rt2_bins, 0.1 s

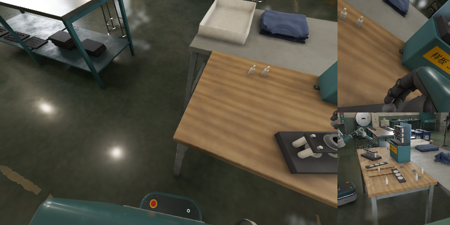R 402 -434 149, -1 1 -100, 91 -41 -1, 11, tips 15 32 125, 24 58 126, 6 59 126, -10 43 56, -22 42 51. Base. Camera 121 7 504, 54 10 -83, 17 -99 0

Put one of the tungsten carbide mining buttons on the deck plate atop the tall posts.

0 120 114 129 127 128 124 255 128 128 128 128 128 128 128 128 128 128 128 128 128 128 128 128 128 128
